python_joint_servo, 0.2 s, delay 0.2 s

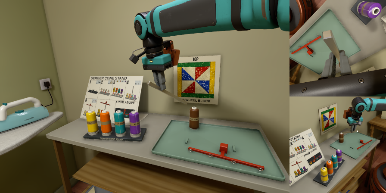R joints -34 -5 91 -12 92 79, 544 264 260, 15 -15 -98, 72 69 0, 11. Camera -54 282 379, 96 8 -25, 7 -100 -6
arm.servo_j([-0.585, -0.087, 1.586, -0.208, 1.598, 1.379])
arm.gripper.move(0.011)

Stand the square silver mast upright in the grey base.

arm.servo_j([-0.501, -0.010, 1.365, 0.060, 1.786, 1.552])
arm.gripper.move(0.000)
